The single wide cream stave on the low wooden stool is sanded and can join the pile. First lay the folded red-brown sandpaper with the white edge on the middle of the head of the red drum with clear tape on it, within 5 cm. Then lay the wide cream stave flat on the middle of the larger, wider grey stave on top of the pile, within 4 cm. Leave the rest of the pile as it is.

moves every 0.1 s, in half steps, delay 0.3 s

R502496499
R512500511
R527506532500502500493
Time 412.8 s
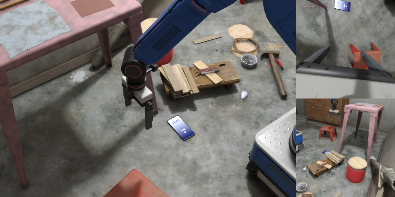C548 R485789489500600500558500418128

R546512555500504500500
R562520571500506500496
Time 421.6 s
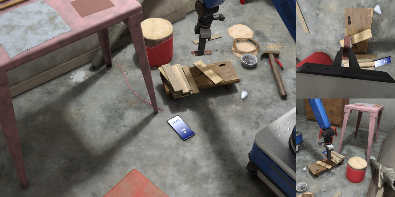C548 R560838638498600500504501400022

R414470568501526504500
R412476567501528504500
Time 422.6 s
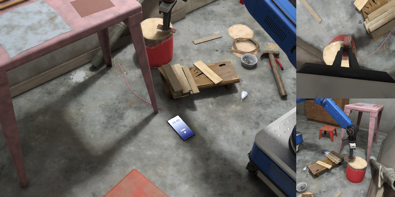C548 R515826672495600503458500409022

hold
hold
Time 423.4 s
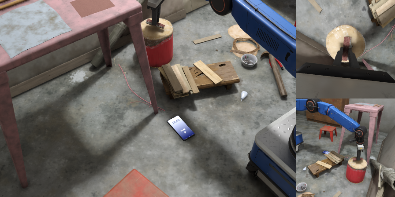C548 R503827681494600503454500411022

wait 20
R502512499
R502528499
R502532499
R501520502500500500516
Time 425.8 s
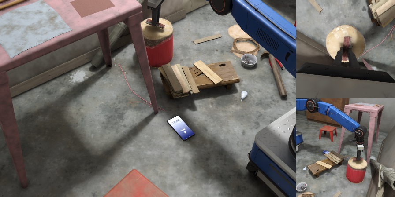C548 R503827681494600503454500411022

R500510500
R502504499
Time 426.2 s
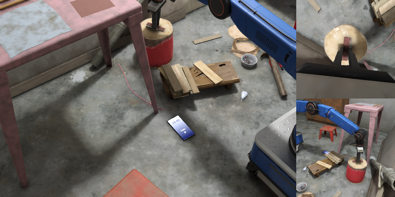C548 R503833682494600503454500411022

hold
hold
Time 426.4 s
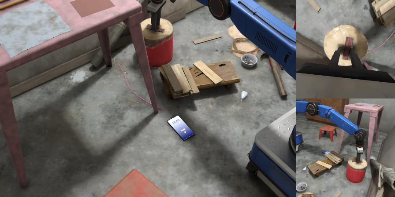C548 R503834682494600503454500411038

hold
R501494497
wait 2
R502494499
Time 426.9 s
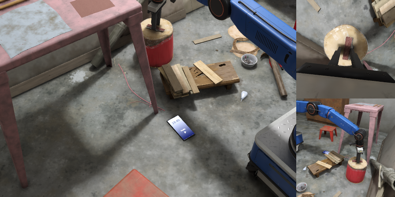C548 R503834682494600503454500411038

hold
R502492499
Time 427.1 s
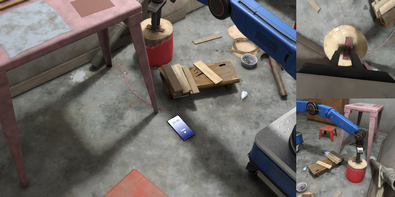C548 R503834681494600503454500411038

R505478496
R512460490
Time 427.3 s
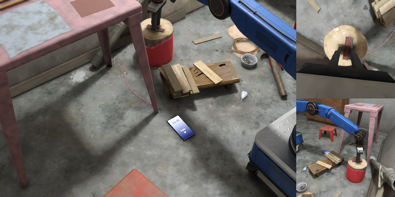C548 R503834681494600503454500411038

R528442477500504500500
R546438460500508500505
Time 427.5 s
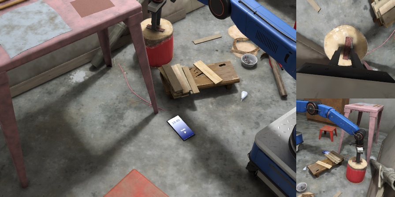C548 R504833681494600503454500411038

R567454446500512500500
R582480433497514499514
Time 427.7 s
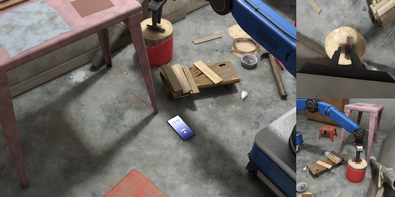C548 R505829680494600503454500411038

R588502426497516497500
R588508426497518497510
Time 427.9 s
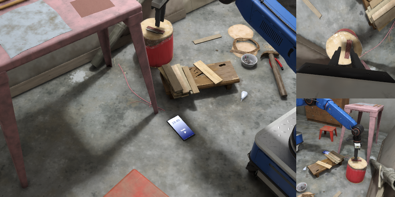C548 R510823676494600504451500413038

R586516427497518497500
R587520429497516497509
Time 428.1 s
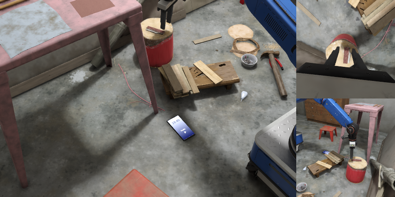C548 R519823669494600503446500416052

R585526430497516497500
R584532432497516497506
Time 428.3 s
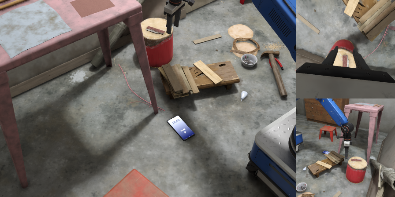C548 R528824661495600503441500420062

R582536433497516497500
R580542433497516497500
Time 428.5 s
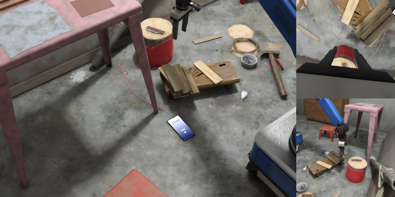C548 R536827654496600503436500423071

R578546434497518499500
R577552436497518499500
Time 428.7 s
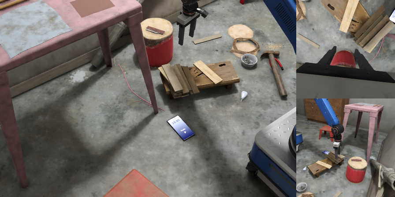C548 R545831647497600502432500427077

R575556439497516497500
R570556441497516497500
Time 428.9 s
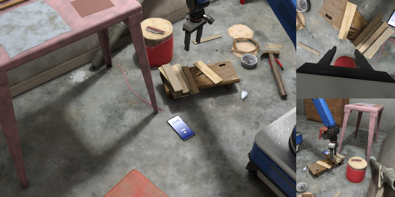C548 R553836640498600502427500431077

R558550451499514498500
R545540463499510498500
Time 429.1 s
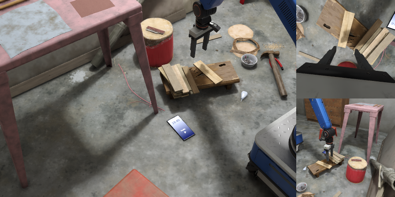C548 R561841634498600501423500436077

R525522480
hold
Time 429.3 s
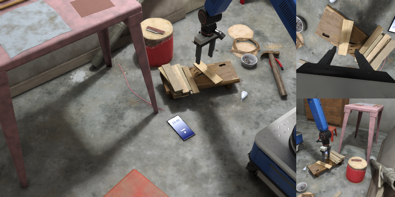C548 R568848628499600500420500441077

hold
hold
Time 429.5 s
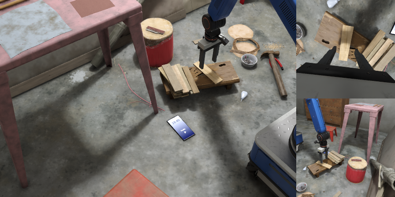C548 R572852624500600500418500443077

hold
hold
hold
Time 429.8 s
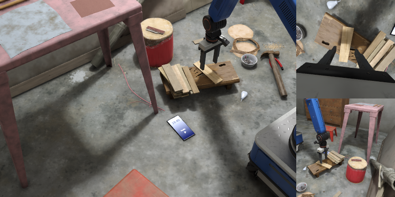C548 R572852624500600500418500443077

hold
R500498500
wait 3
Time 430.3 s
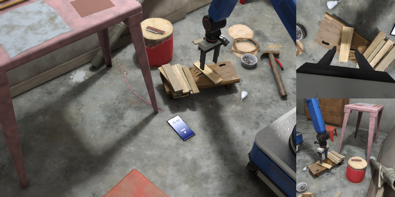C548 R572852624500600500418500443077

R501512502500502500496
R501532502
R503546501500500500495
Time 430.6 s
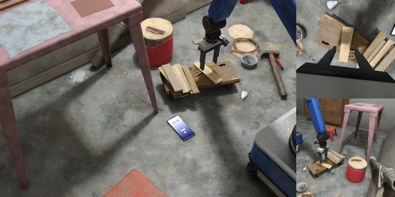C548 R572853624500600500418500443077

R503546501
R503536501501500502500
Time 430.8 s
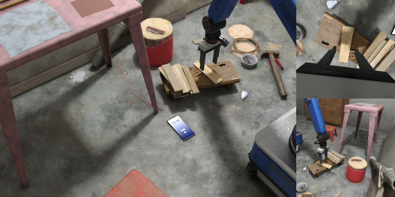C548 R572855624500600500418500443077

R500524500
R500508500
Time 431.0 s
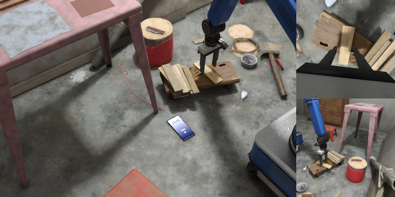C548 R572860624501600500418500443072

hold
hold
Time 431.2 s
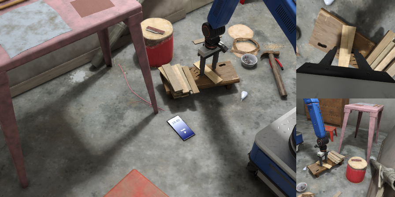C548 R572864625500600500418500443072

R500496500500500500495
R500498500
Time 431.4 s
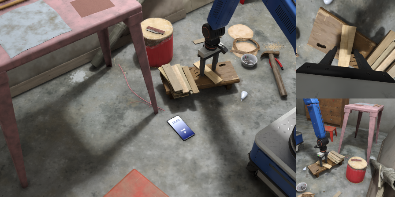C548 R572865624500600500418500443072

hold
hold
R500496500500500500495
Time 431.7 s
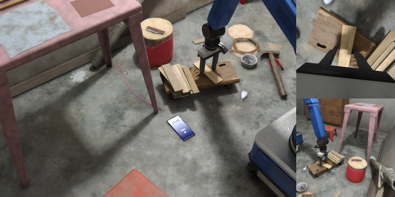C548 R572865624500600500418500443072

hold
R500496500500500500495
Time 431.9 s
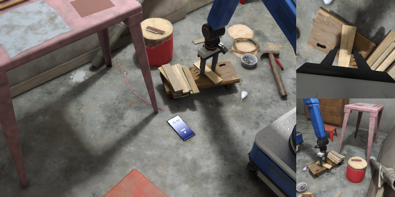C548 R572865624500600500418500443067

hold
R500496500500500500495
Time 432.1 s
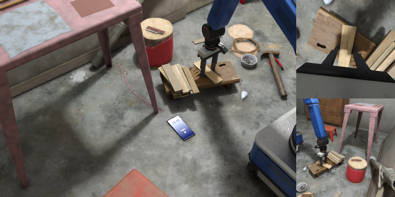C548 R572865624500600500418500443062

hold
R500496500501500502495
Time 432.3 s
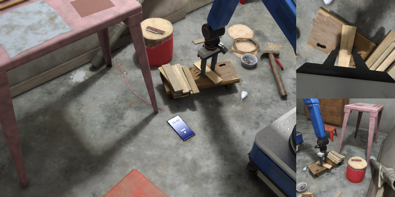C548 R572865624500600500418500443057

hold
R500496500500500500495
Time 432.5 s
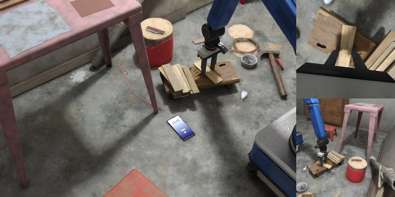C548 R572865624500600500418500443052

R500496500
hold
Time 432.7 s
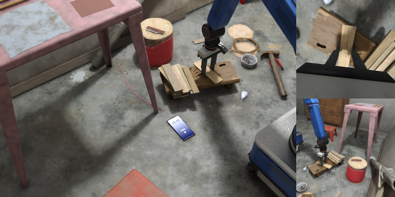C548 R572865624500600500418500443049

hold
R497476499
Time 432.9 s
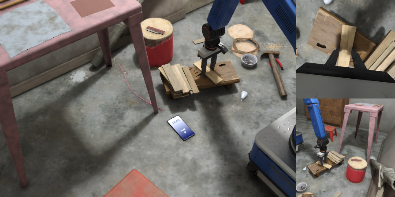C548 R572865624500600500418500443049

R492452496
R479428492500504500500
R464420484500506500500
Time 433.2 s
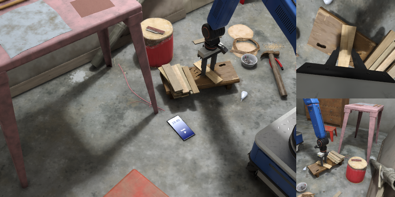C548 R572865624500600500418500443049

R441428479500510500500
R424446471500514500500
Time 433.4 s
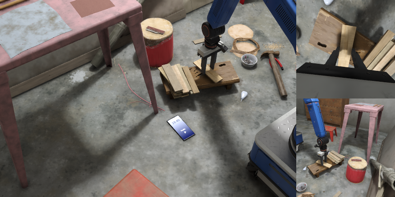C548 R571861624500600500418500443049

R412468467498516501500
R407482464498516501500
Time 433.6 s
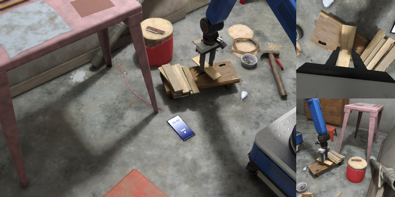C548 R568853623500600500416500445049

R405490463500514500500
R407494462501514502500
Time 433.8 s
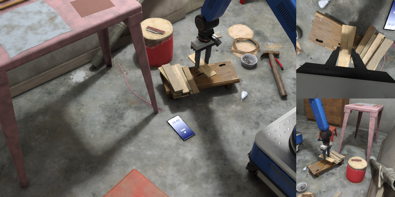C548 R560847620500600501414501449049

R407498464501514502500
R410504465499516503500
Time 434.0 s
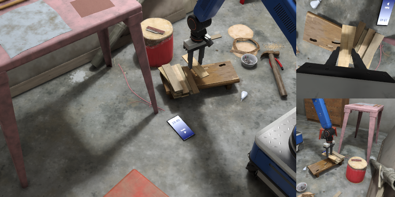C548 R551846616500600500411500454049

R422506470500512500500
R442506476501510502500
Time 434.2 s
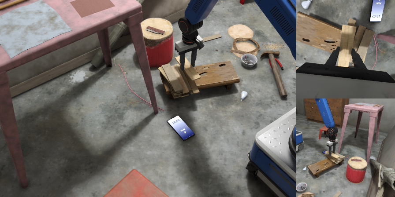C548 R541845613501600500409501459049

R469502487
hold
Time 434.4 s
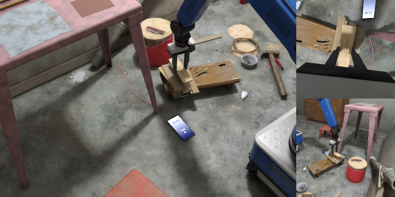C548 R532846609500600500407500464049

hold
R500496500
